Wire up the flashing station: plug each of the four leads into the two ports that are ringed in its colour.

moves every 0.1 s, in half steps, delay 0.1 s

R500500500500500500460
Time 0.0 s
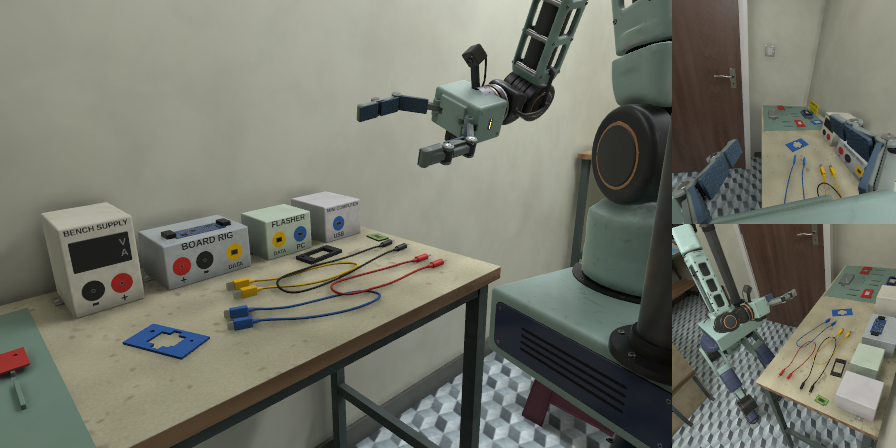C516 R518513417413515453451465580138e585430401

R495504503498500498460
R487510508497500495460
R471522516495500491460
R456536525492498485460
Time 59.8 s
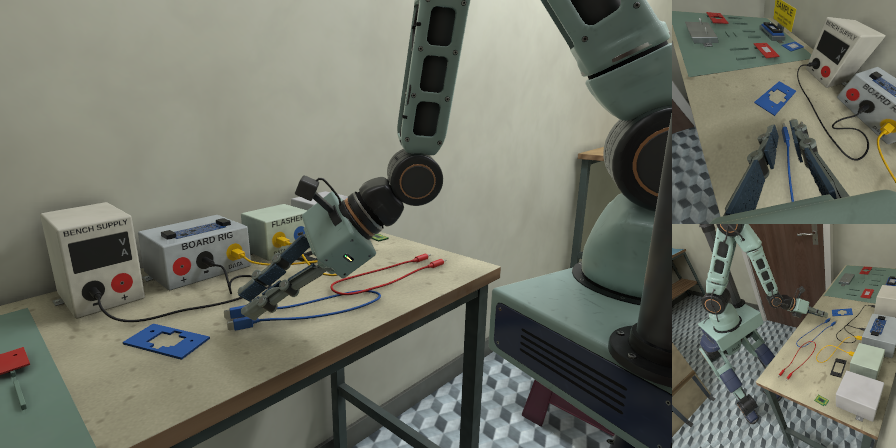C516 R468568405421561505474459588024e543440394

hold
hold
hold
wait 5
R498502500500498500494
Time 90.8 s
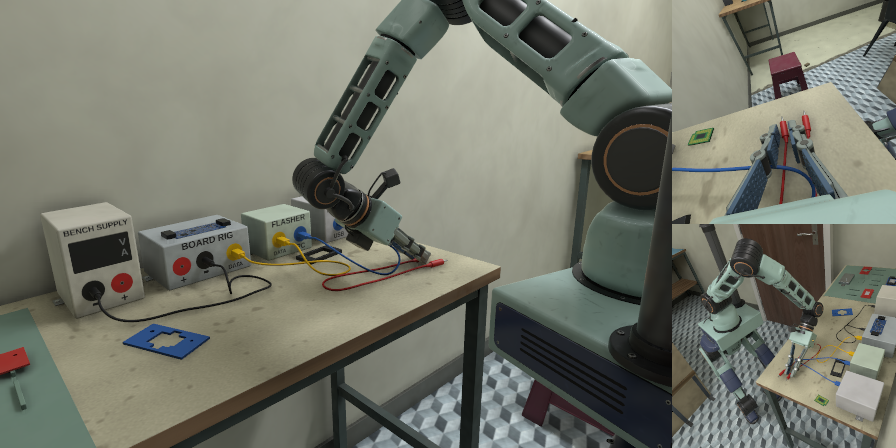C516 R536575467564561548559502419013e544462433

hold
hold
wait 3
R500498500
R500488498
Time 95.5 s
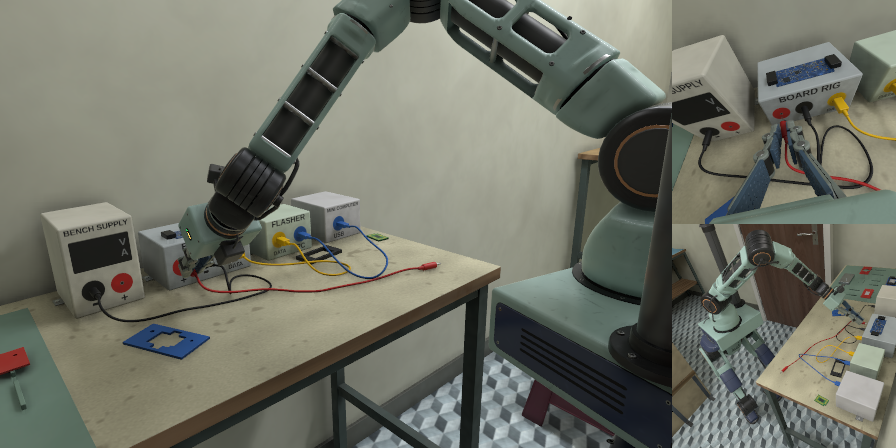C516 R436566439449561561577500564011e529462419

R491500509
R490500511
R490500511
R490498513
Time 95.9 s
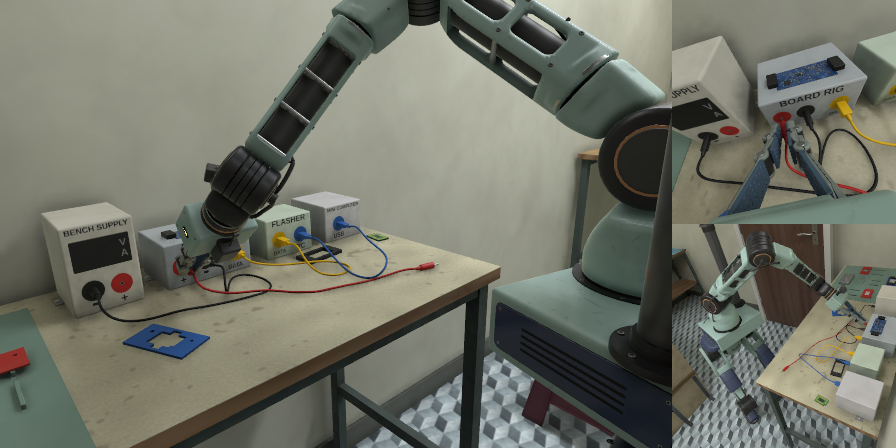C516 R435566440449561561577500564011e529463420

R487498518
R485498520
R485496520
R482496522
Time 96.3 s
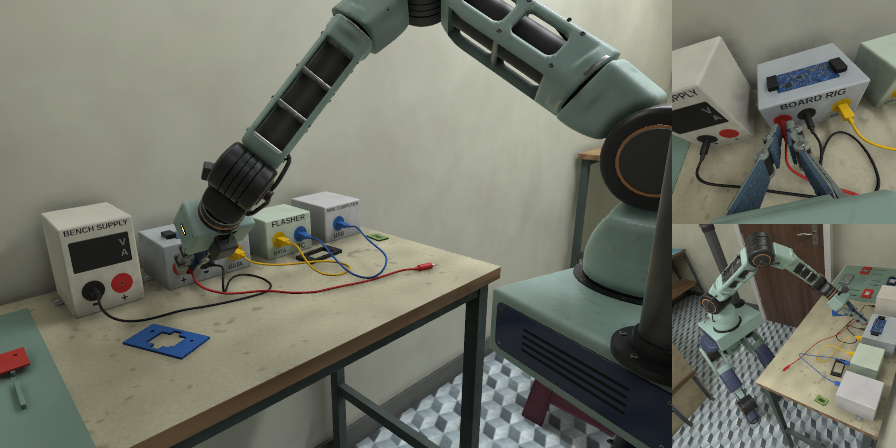C516 R434566442450562560577500564011e529464420

R482494522
R485494520
R492496511
R497500506
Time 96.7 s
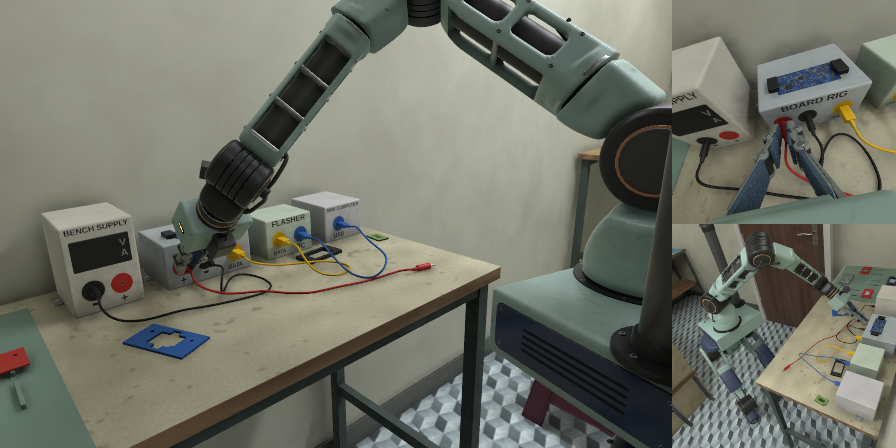C516 R433566442450563560577500564011e529464421

R500500502
R502502500
hold
hold
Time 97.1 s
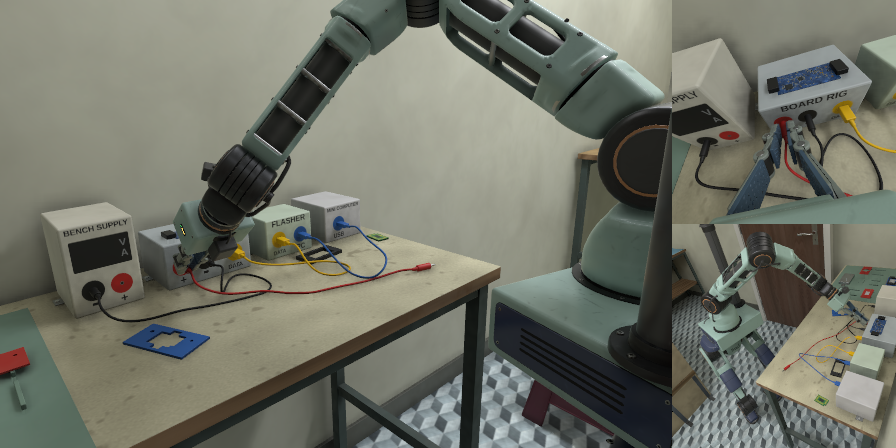C516 R433566442449561561577500564011e529464421

hold
hold
R502500498
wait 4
R502500498500500500513
hold
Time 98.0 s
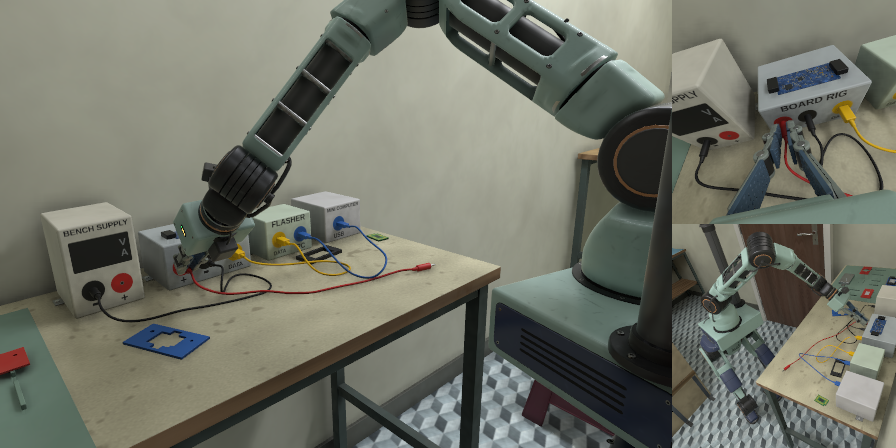C516 R433566442449561561577500564011e529464420

hold
R500500498
R501494496
R503484494
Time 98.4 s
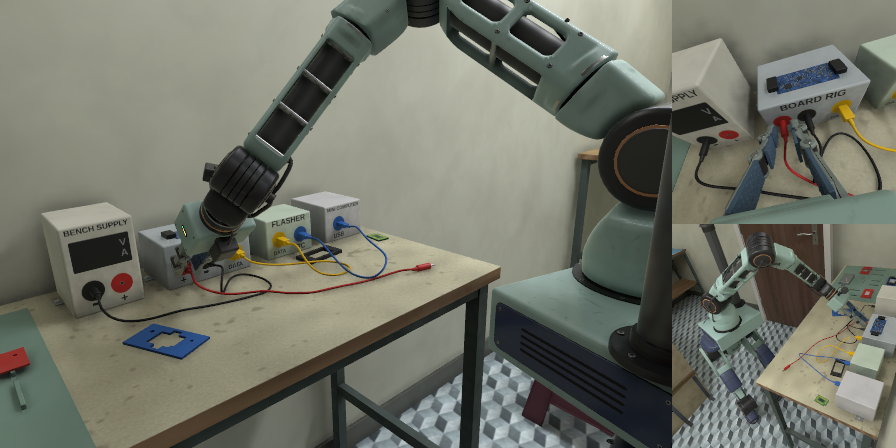C516 R434566442449561561577500564024e529464420

R511472494500506500500
R526460492500516500500
R540460492500526498500
R557472501500532498500
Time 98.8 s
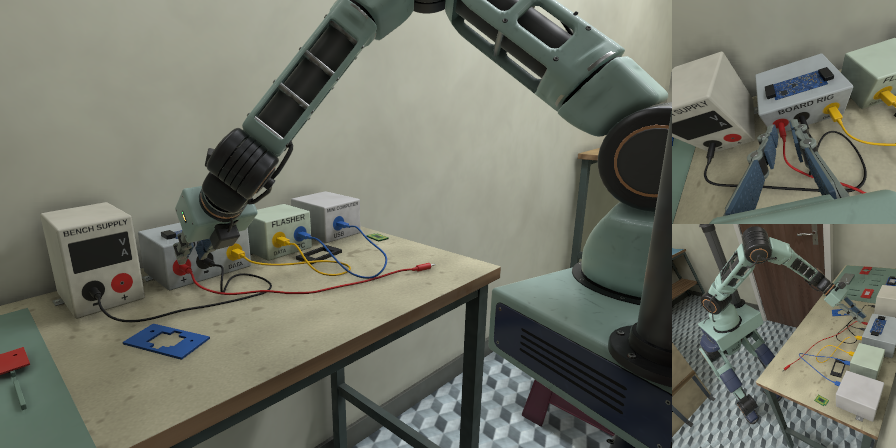C516 R438559440454561565581500558024e531460418

R567486508500536500500e504490490
R573494511502538500500
R571500511500538498500
R571504511500536498500
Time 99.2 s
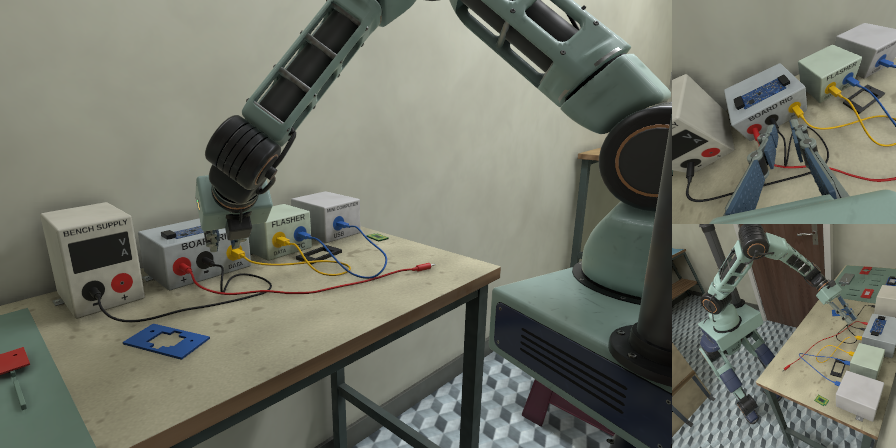C516 R452556442472560575594501535024e532456415

R573504513500536498500
R573504513502538498500
R573502513502538500500
R571502511500538500500
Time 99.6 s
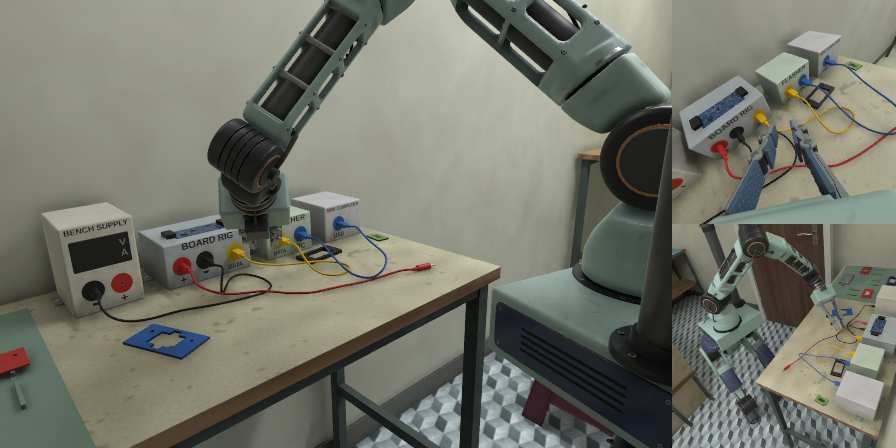C516 R468557444493560580600501508024e532456413

R571502513500536498500
R571504513500536498500
R573502511500538500500e506504513
R571502511500538500500
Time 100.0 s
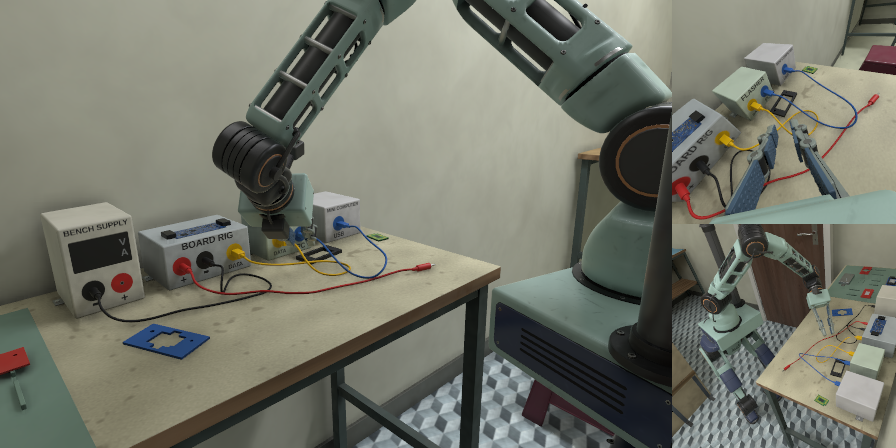C516 R484557447515560579598501481024e533455414

R569504511500536498500
R569502511500536498500
R571502511500536500500
R571502511500536500500
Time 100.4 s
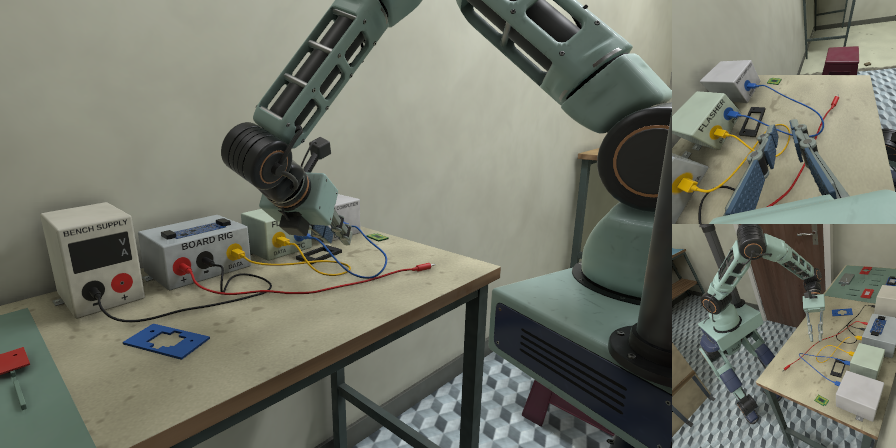C516 R499558449535560572589501455024e535456416

R571502511500536500500
R569502511500536500500e517502523
R569504511500536498500
R569508511500536498500
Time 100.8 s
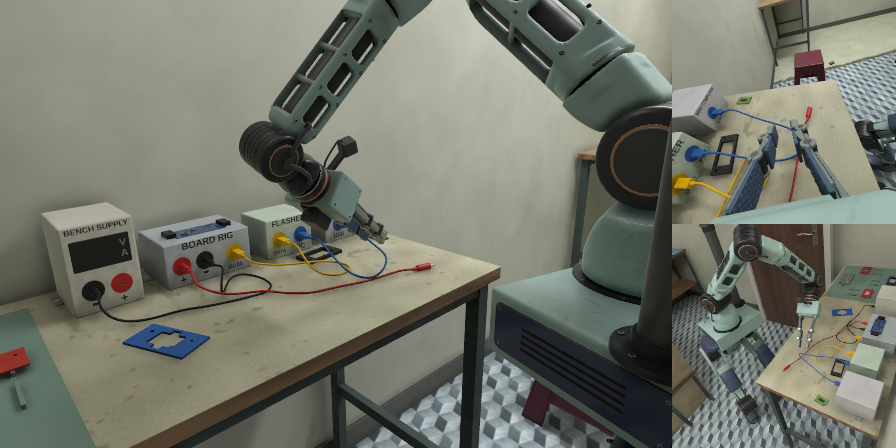C516 R515559451552561560574502433024e538455420

R569512511500538500500
R567518510500536500500
R559528511500534500500
R543536509500530500500
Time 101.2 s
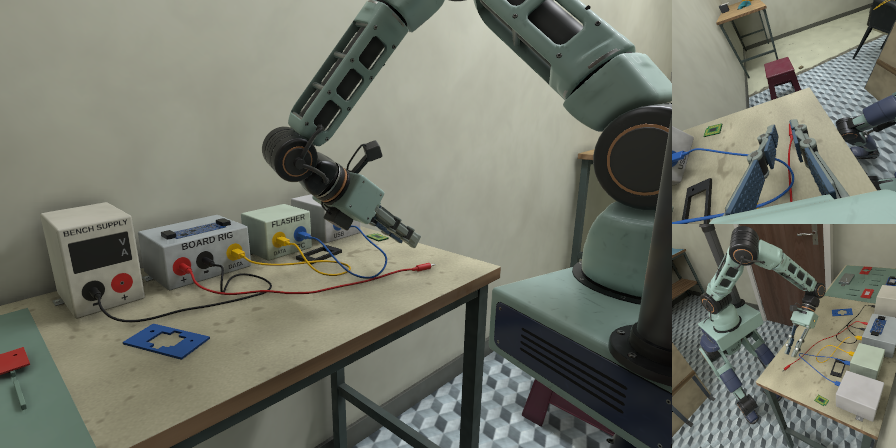C516 R530562453567560544553502415024e542455424

R529536507500524500500
R516530502500512500500e498524524
R508520501500504500500e500516516
hold
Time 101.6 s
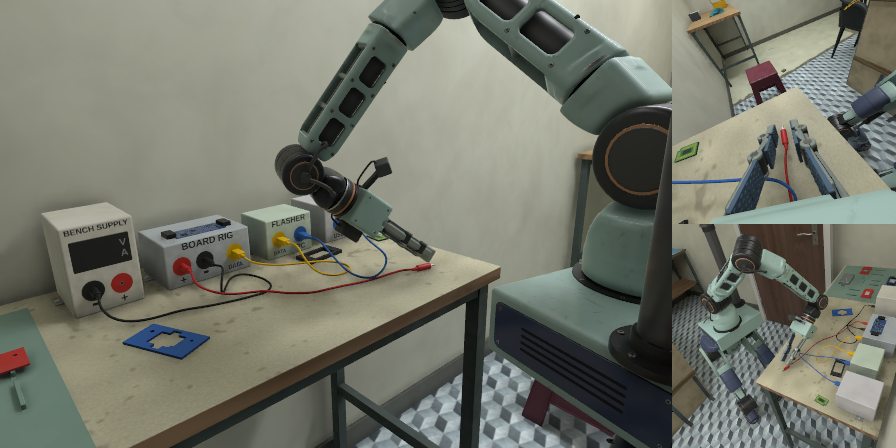C516 R535569455572560533541502409024e542461430

R498502500
hold
hold
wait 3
R500502502500500500496
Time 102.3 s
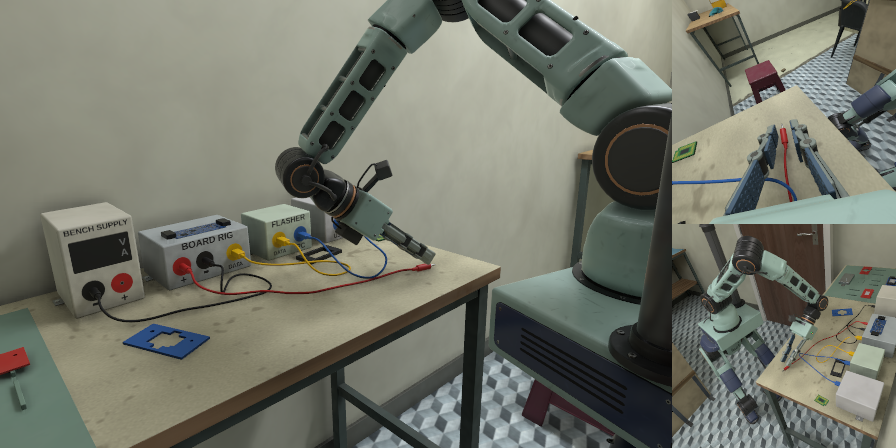C516 R535570455572561533541502409024e542461431

R497504506498502500500
R495506507
R495508505
R498510502500500502500
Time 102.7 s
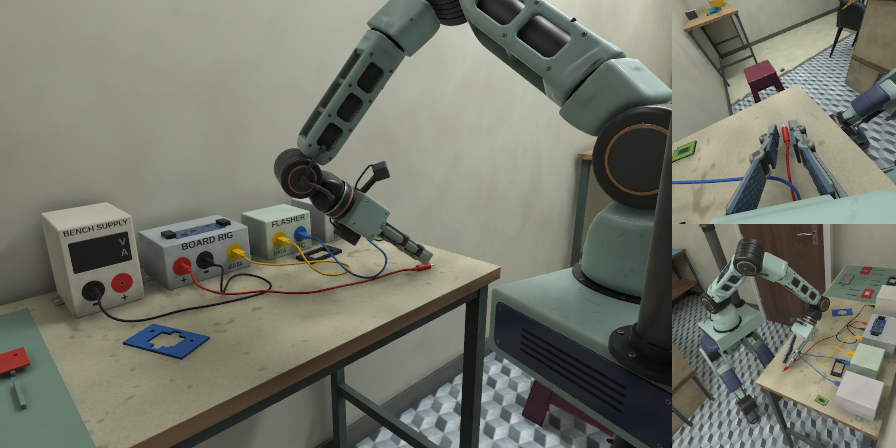C516 R535571456573561532540501408020e542463432

R500512500
R500512500
R500512500
R500512500
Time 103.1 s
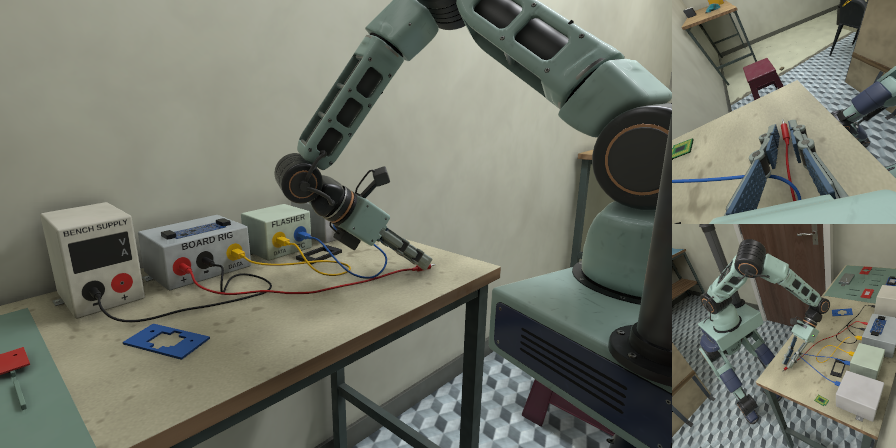C516 R534573456572561532540501408020e541464432

R500512500
R498510500
R500510500
R500500500
